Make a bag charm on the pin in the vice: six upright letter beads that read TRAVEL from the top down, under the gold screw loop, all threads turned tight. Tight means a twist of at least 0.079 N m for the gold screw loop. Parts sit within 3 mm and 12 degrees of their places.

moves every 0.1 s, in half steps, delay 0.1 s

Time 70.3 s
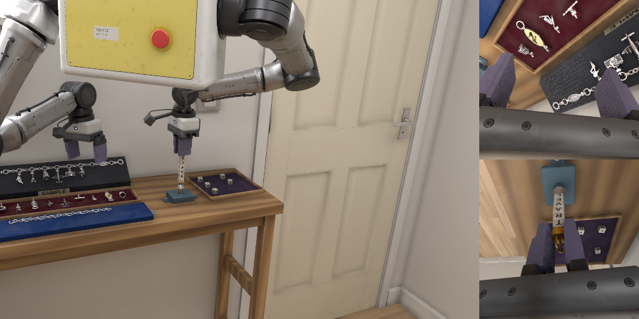C519 R468608571500600500460500592015e547543573 L402614560512599500413510547094e362583488

R497502500499608501500
R497502500500606500500
R499502501500606500500
R499502501500608500500
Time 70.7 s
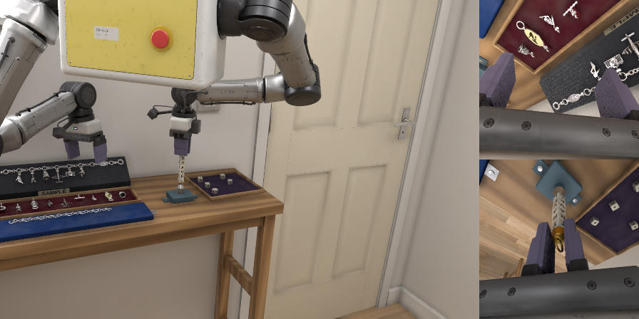C519 R468608571500600500527500596015e548550568 L402614560512599500413511547094e362583488

R499502501500608500500
R499502501500608500500
R499502501500606500500
R499502501500608500500
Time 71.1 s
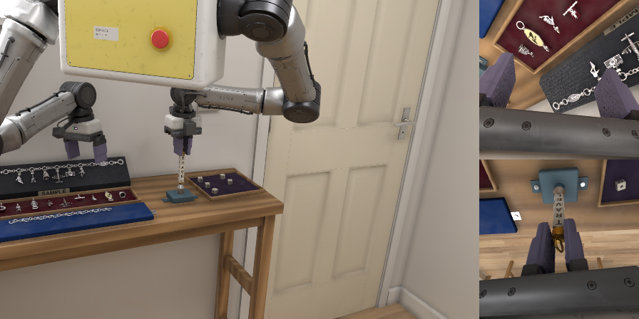C519 R468608571500600500588500548015e549560561 L402614560512599500413510547094e362583488

R499502501501608499500
R500502500501606499500e491530470
R500502500500608500500e496514484
R500502500500608500500e499506493
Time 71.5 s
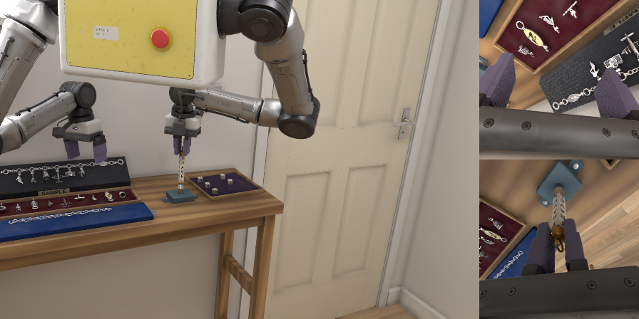C519 R468608571500600500596500472015e547569553 L402614560512599500413510547094e362583488

R500502500500608500500e499502499
R500502500500606500500e495514489
R500502500500606500500
R500502500500608500500
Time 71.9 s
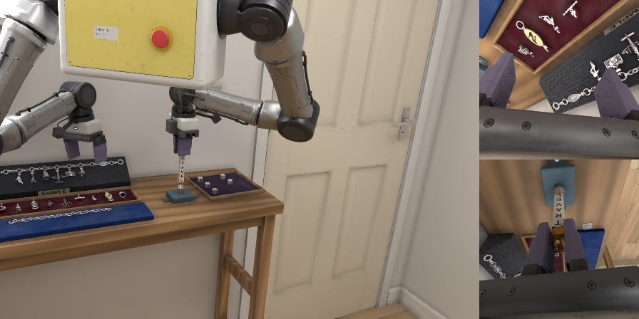C519 R468608571500600500547500412015e546570551 L402614560512599500413510547094e362583488

R500502500500602500510
R500502500500578500508
R500502500500552500500e478528465
R500502500500526500500
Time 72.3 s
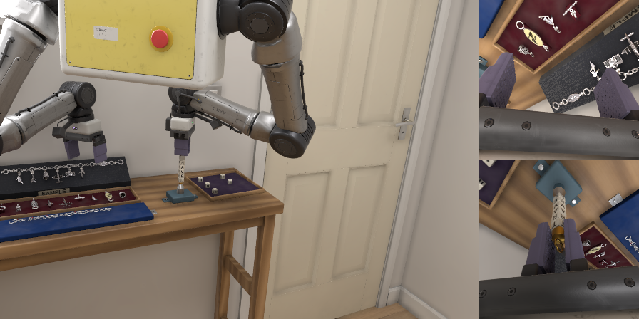C519 R468608571500600500484500401015e542579542 L402614560512599500413510547094e362583488

R500502500500500500500
R499500501500454500500
R499500501500410500500
R501498501500390500500
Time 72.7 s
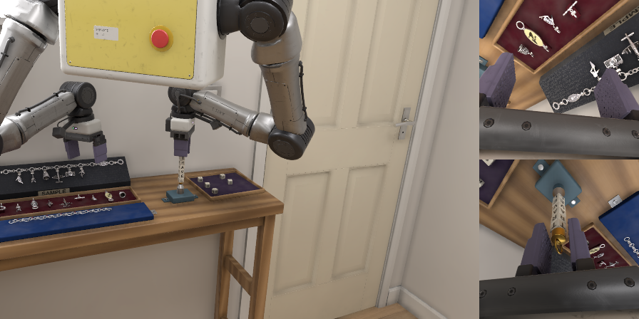C519 R467608571500600500500500400023e541580541 L402614560512599500413510547094e362583488

R500498500500388500500
R499498499500386500500
R500500500500386500500
R501500501499388501500
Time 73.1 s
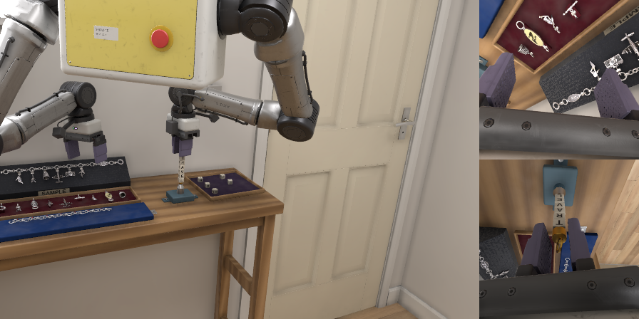C519 R467608571500600500574500432023e546570551 L402614560512599500413510547094e362583488

R500500500499388501500
R500500500500388500500
R499500499500388500500
R500498500500388500500
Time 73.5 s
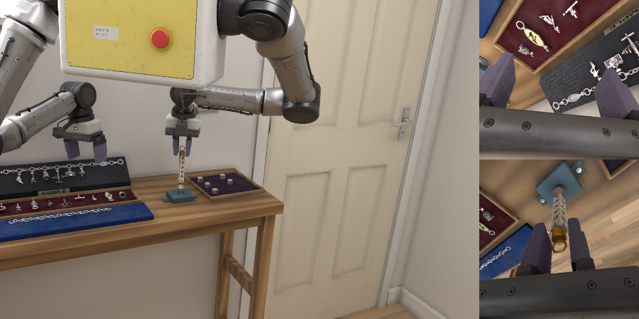C519 R468608571500600500598500519023e549558562 L402614560512599500413510547094e362583488

R500498500500388500500e499446540
R500500500499386501500
R499500501499386501500
R500500500500388500500
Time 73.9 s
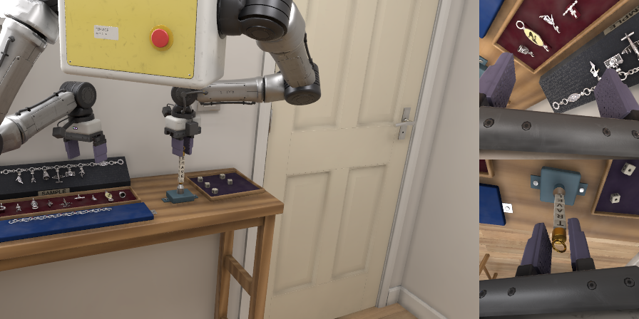C519 R468608571500600500561500579023e548549568 L402614561512599500413510547094e362583488

R500498500500388500500
R500500500500388500500
R500500500500386500500e485448531
R500500500500386500500
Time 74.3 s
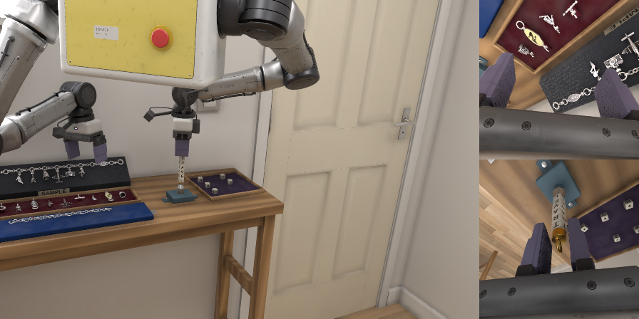C519 R468608571500600500483500599023e546540575 L402614560512599500413510547094e362583488

R500498500500388500500
R500500500500388500500
R500500500500388500500
R500500500499386499500e468446525
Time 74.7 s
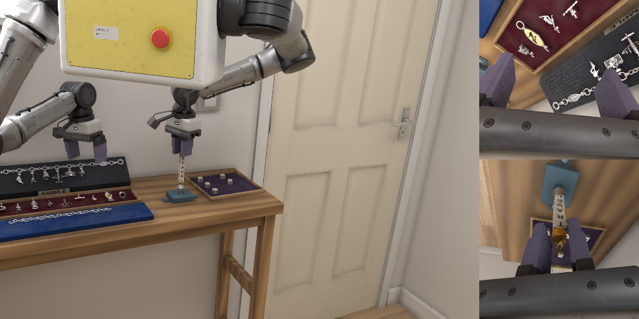C519 R468608571500600500416500554023e542529580 L402614560512599500413510547094e362583488

R500500500499386499500
R499498501500386500500
R500498500500388500500
R500500500500388500500
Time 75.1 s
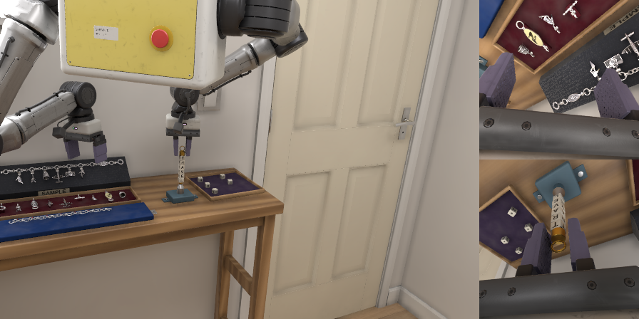C519 R468608571500600500404500474023e535519585 L402614560512599500413510547094e362583488

R500500500500388500500e484478507
R500500500500386500500e501504499
R501500499499392499489
R500500500500418500500e487486504
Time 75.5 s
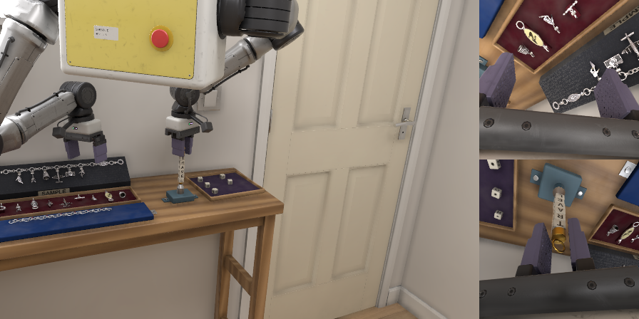C519 R468608571500600500462500407023e531513587 L402614560512599500413511547094e362583488

R499500501500448500500
R500500500500474500500
hold
hold
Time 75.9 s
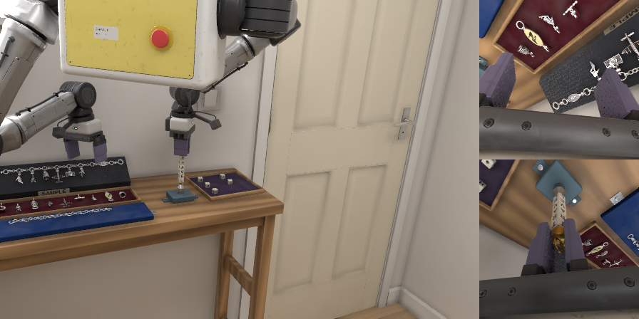C519 R467608571500600500486500401015e529511587 L402614560512599500413510547094e362583488

R500500500500500500496
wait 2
R500500500500546500500
R500500500500592500500
R500500500500610500500
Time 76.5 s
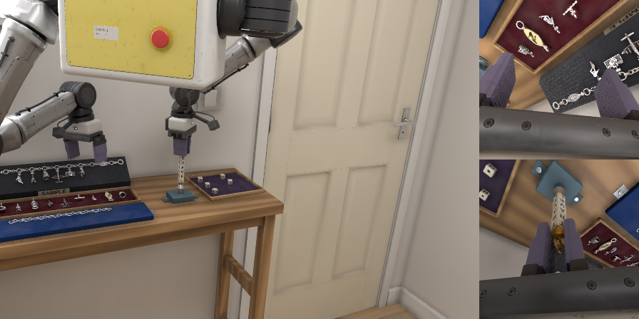C519 R467608571500600500455500410015e533515586 L402614560512599500413510547094e362583488

R501500499500610500500
R501500499499612501500
R500500497499612501500
R500500497500612500500
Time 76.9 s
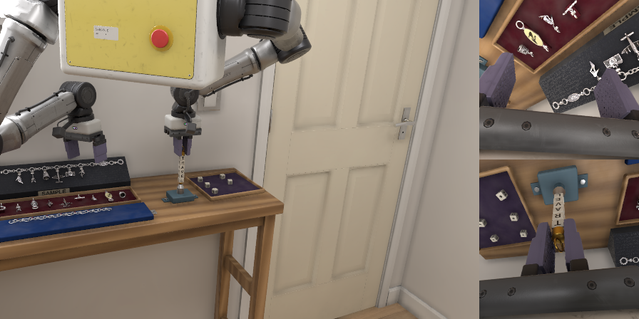C519 R468608571500600500408500461015e538523583 L402614561512599500413510547094e362583488

R499500499500612500500e522544479
R499500499499612501500
R499500499499610501500
R499500499500610500500
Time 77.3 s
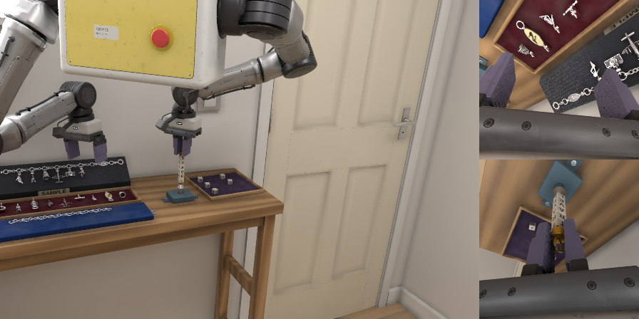C519 R468608571500600500409500541015e543532579 L402614560512599500413510547094e362583488

R499500499500612500500
R499502499500612500500
R497502500501612501500
R497502500501612501500
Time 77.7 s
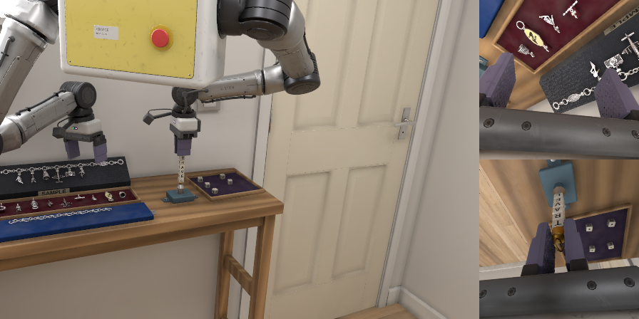C519 R468608571501600500478500598015e548546571 L402614560512599500413511547094e362583488

R497502500501610501500e508544471
R497502500500610500500
R497502500500612500500
R497502500500612500500
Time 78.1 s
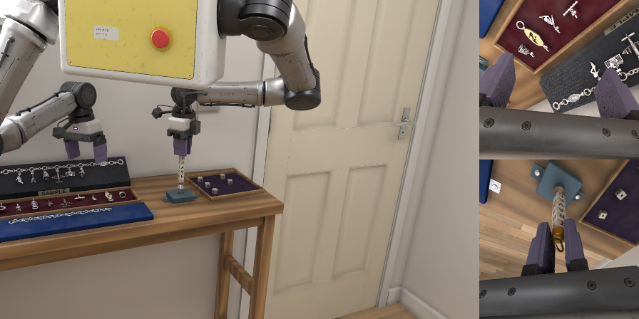C519 R468608571501600500556500583015e549555564 L402614560512599500413511547094e362583488

R499502501501610501500
R499502501501612501500
R499502501500612500500
R499502501500612500500
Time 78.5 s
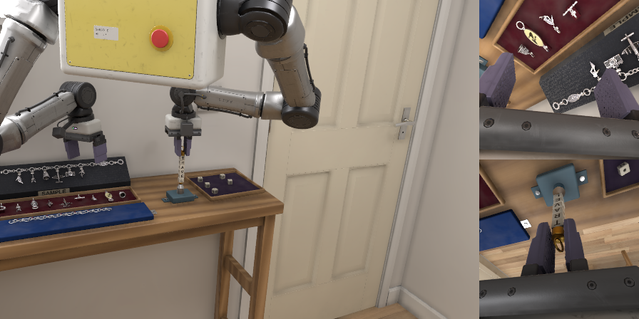C519 R468608571500600500597500525015e548563558 L402614560512599500413510547094e362583488

R499502501500610500500e492526474
R500502503500610500500e499508493
R500502503500612500500e499504496
R501502501501612499500e497508494
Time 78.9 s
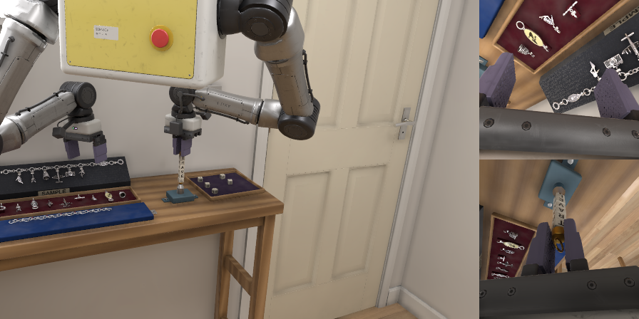C519 R467608571500600500585500447015e547569552 L402614560512599500413510547094e362583488

R501502501501612499500
R501502501500612500500
R501502501500606500510e480540456
R501502501500580500508
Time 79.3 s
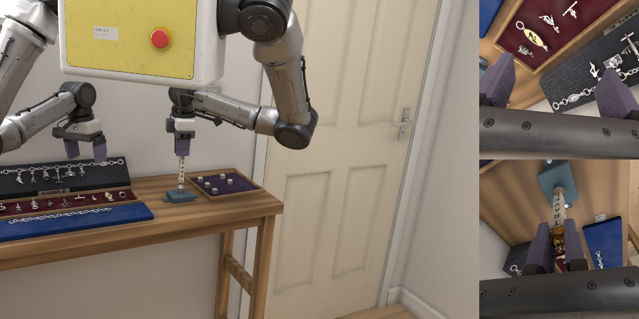C519 R467608571500600500519500402015e545574547 L402614560512599500413510547094e362583488

R501502501500552500500
R503502500500526500500
R501502499500502500500
R500500500500458500500
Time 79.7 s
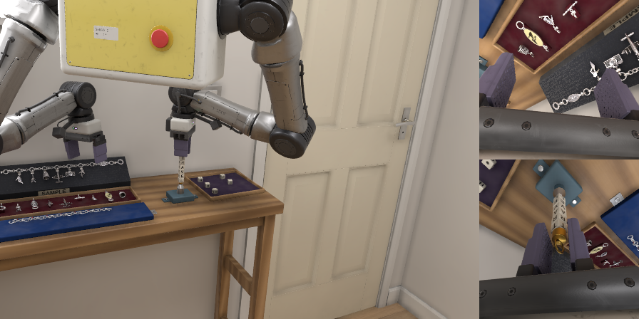C519 R468608571500600500487500401023e542579542 L402614560512599500413510547094e362583488

R497498500500420500500
R500498503500402500500
R500500500500398500500
R500500500500398500500
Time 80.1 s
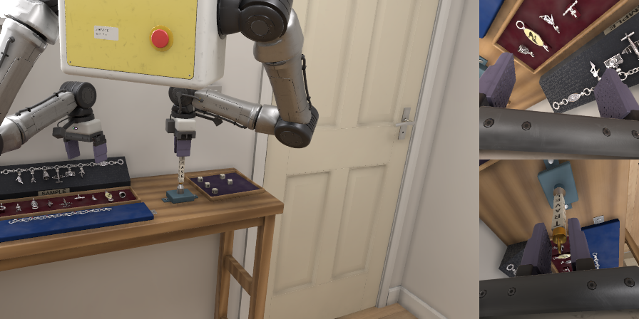C519 R468608571500600500542500409023e545574548 L402614561512599500413510547094e362583488

R500500500500400500500e516452546
R500500500500398500500
R500498500500398500500
R499498499499400501500
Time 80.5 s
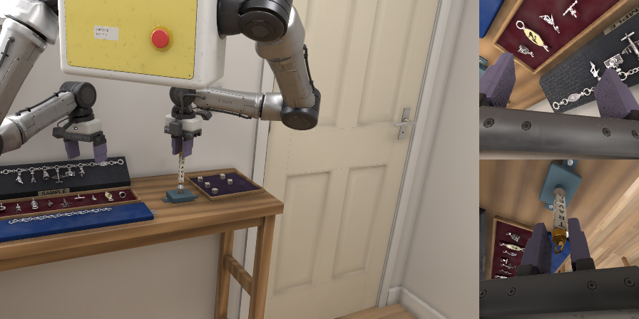C519 R468608571500600501596500471023e548562559 L402614560512599500413510547094e362583488

R500500500499400501500
R501500501500398500500
R500500500500398500500
R499498499500400500500e495452535
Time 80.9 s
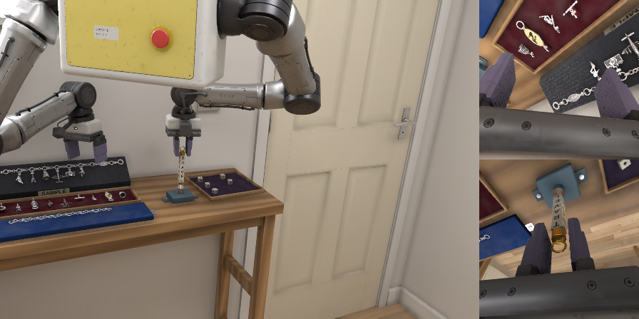C519 R468608571500600500594500534023e549555564 L402614560512599500413510547094e362583488

R499500501500398500500
R499500501500398500500
R500500500499400501500
R501498499499400501500
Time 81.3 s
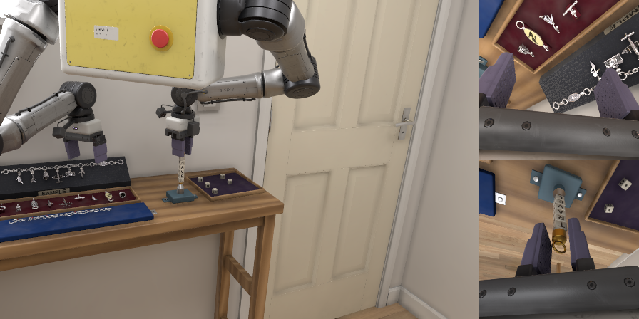C519 R467608571500600500537500593023e547543573 L402614560512599500413510547094e362583488

R500498500500404500489
R499500501500424500500
R500500500500450500500
R501500499500476500500
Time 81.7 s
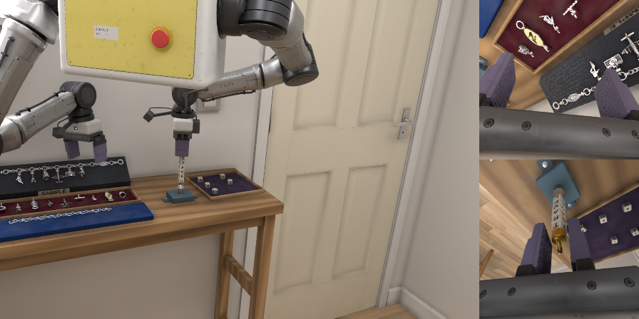C519 R467608571500600500486500599023e545538576 L402614560512599500413510547094e362583488

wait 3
R500500500500500500496
hold
hold
R500500500500544500500e504514493
R500500500500588500500
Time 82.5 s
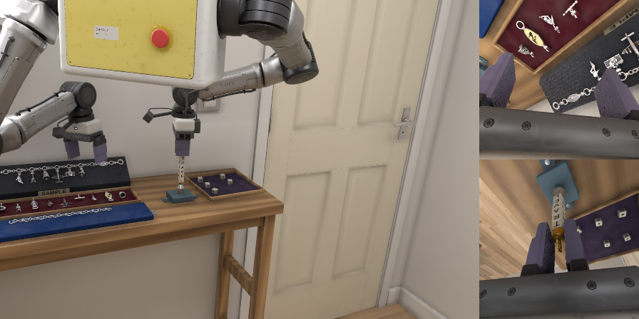C519 R468608571500600500479500598015e545536577 L402614560512599500413510547094e362583488

R500500500500608500500
R499500501500608500500
R499500501500608500500
R499500501500608500500e508542471
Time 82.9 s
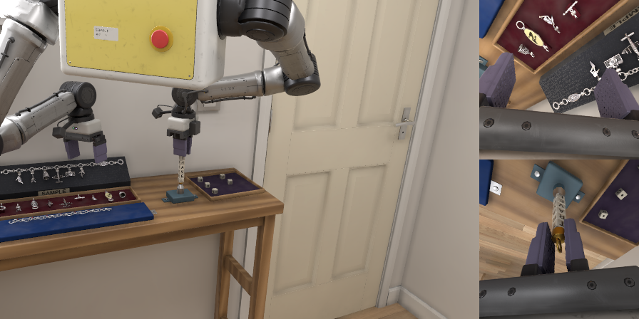C519 R468608571500600500548500588015e547545572 L402614560512599500413511547094e362583488

R499500501500608500500
R499502501500608500500
R499502501501608501500
R500502500501608501500
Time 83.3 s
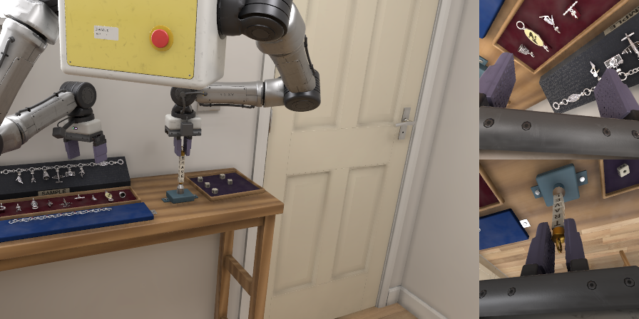C519 R468608571500600500596500527015e549555565 L402614560512599500413510547094e362583488

R500502500500608500500
R500502500500608500500e493542463
R500502500500608500500
R500502500500608500500
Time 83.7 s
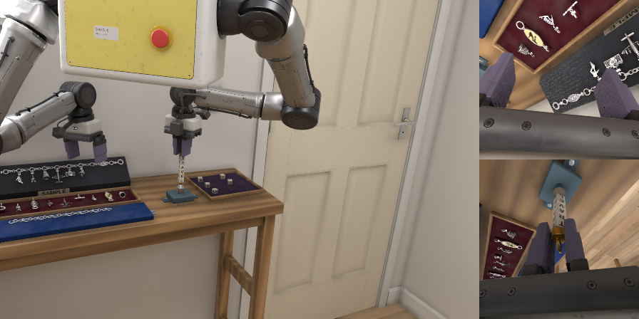C519 R468608571500600500587500451015e548564556 L402614560512599500413510547094e362583488

R500502500500608500500
R500502500500604500510
R500502500500580500508
R500502500500550500500
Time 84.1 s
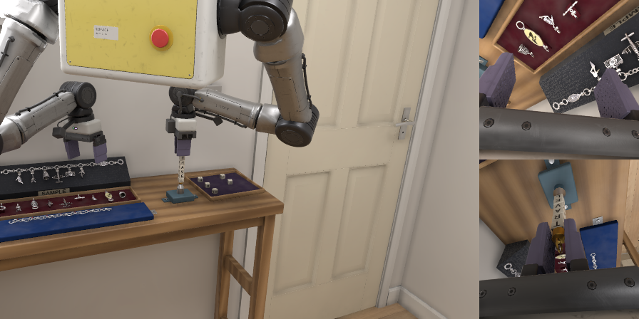C519 R468608571500600500527500404015e545574547 L402614560512599500413510547094e362583488

R500502500500524500500
R499500499500500500500
R497498500500456500500e511478526
R499498501500414500500
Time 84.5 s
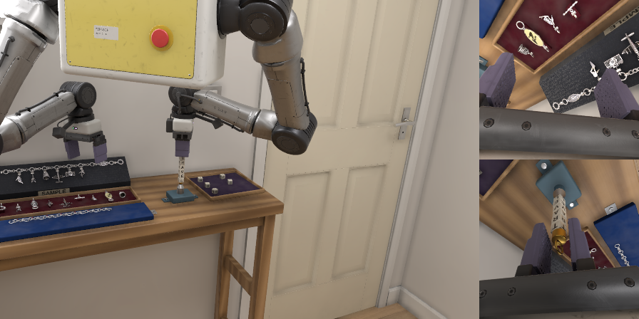C519 R468608571500600500505500400023e543577544 L402614560512599500413510547094e362583488

R501500501500394500500
R500500500499390501500
R500500500499390501500
R500500500500392500500
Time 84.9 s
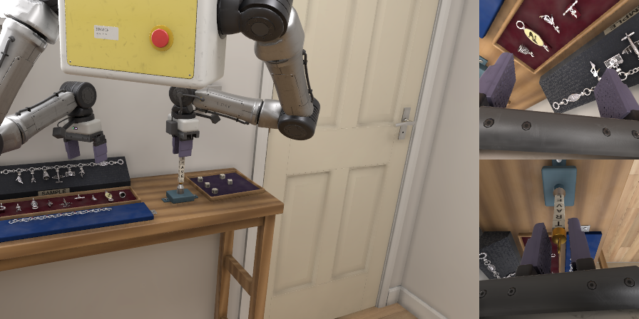C519 R467608571500600500568500427023e547568553 L402614560512599500413510547094e362583488

R500500500500392500500
R500498500500392500500e506448544
R500498500500390500500
R500500500500390500500
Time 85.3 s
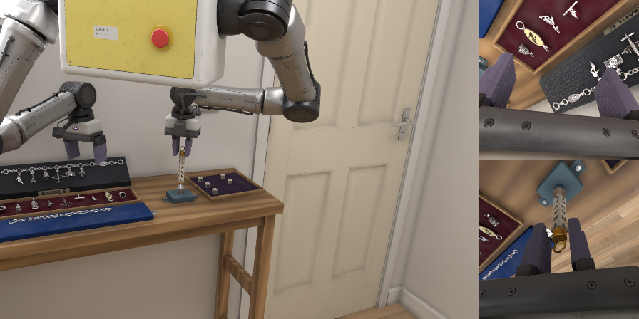C519 R467608571500600500600500498023e549558562 L402614560512599500413510547094e362583488

R500500500500392500500
R500500500500392500500
R500498500500390500500
R499500501500390500500e491448534
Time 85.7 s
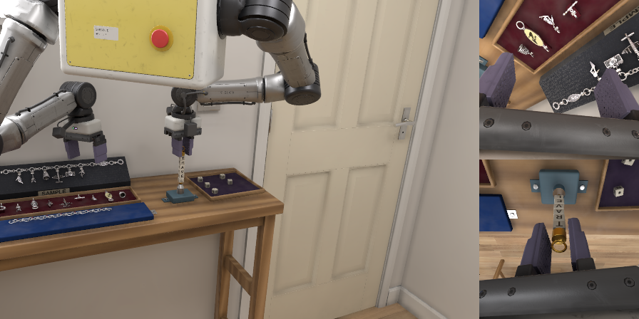C519 R468608571500600500571500571023e548548569 L402614560512599500413510547094e362583488

R500500500499392501500
R500500500500392500500
R500498500500392500500
R500498500500396500485
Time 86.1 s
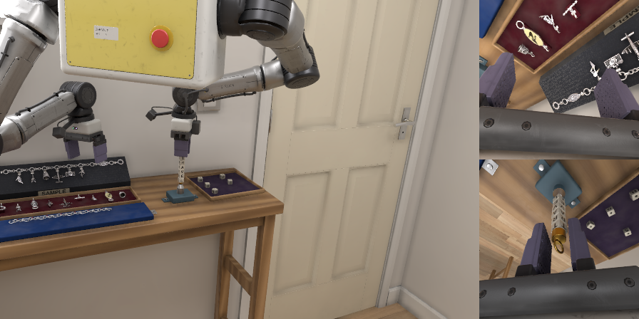C519 R468608571500600500498500600023e546538576 L402614561512599500413510547094e362583488

R500500500499420499500
R500500500499448499500
R499500499500476500500
R500500500500492500500
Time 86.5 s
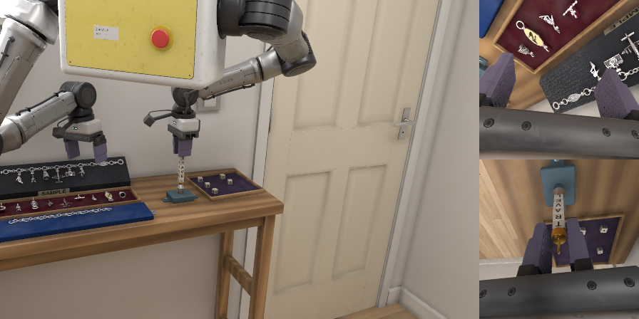C519 R468608571500600500443500582016e543531580 L402614560512599500413510547094e362583488

hold
hold
hold
hold
R500500500500540500500e506512495
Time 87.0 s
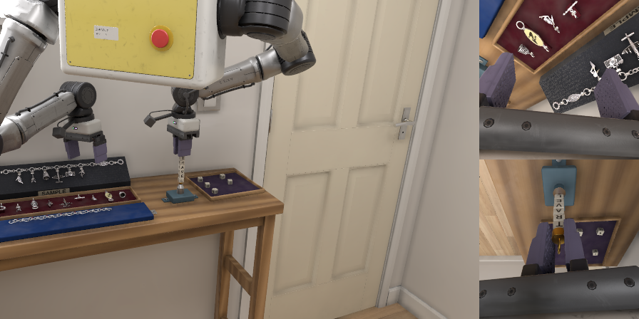C519 R468608571500600500440500580015e542531580 L402614560512599500413510547094e362583488

R500500500500580500500
R500500500500598500500
R500500500500598500500
R500500500500598500500
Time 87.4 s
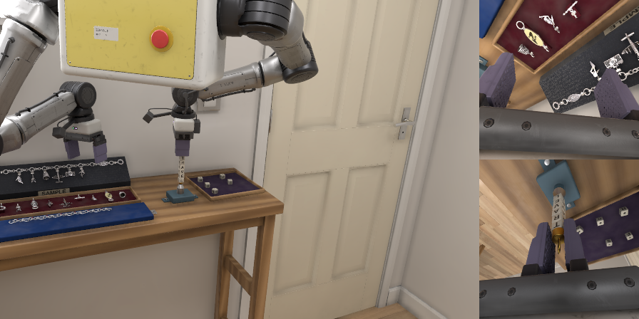C519 R468608571500600500500500600015e546538576 L402614560512599500413510547094e362583488

R500500500500598500500
R500500500500598500500e509538475
R500500500500598500500
R500500500500598500500
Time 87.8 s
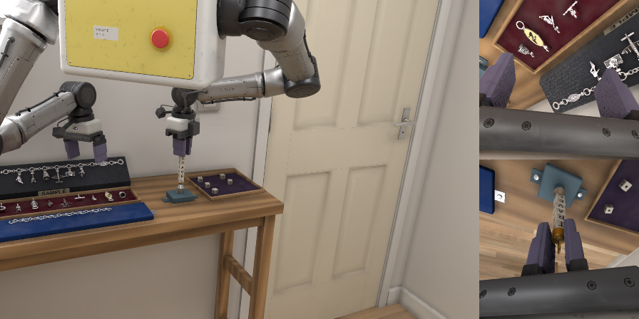C519 R468608571500600500559500581015e547545572 L402614560512599500413510547094e362583488

R500500500500598500500
R500500500500598500500
R500500500500598500500
R500500500500598500500
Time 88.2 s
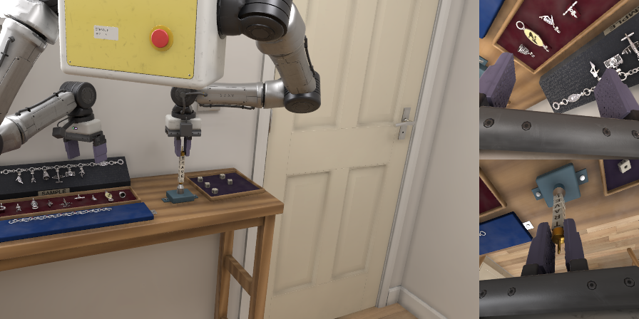C519 R468608571500600500598500522015e549554565 L402614560512599500413510547094e362583488

R500500500500596500500e497536470
R500500500500586500500
R500500500500578500500
R500500500500572500500
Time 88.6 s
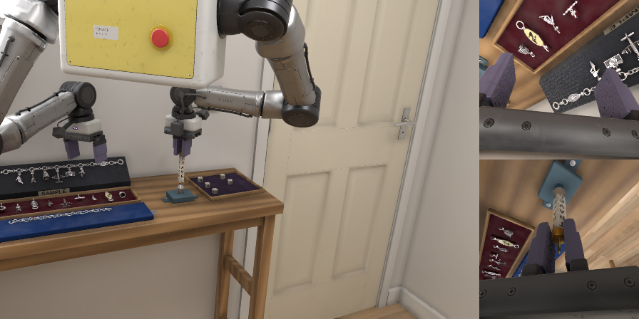C519 R468608571500600500590500457015e548562558 L402614560512599500413510547094e362583488

R500500500500572500500
R500500500500572500500
R500500500500572500500
R500500500500572500500
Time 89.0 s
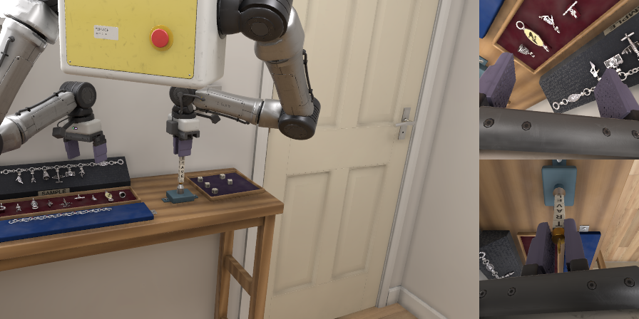C519 R468608571500600500557500418015e547569552 L402614560512599500413510547094e362583488

R500500500500570500500e488526476
R500500500500558500500
R500500500500542500500
R500500500500524500500
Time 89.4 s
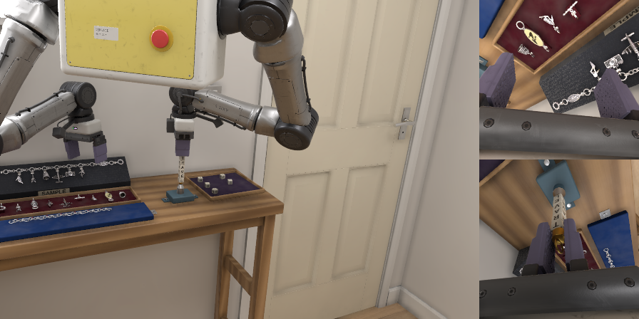C519 R468608571500600500514500401015e545575547 L402614560512599500413511547094e362583488

hold
hold
R500500500500500500512
hold
hold
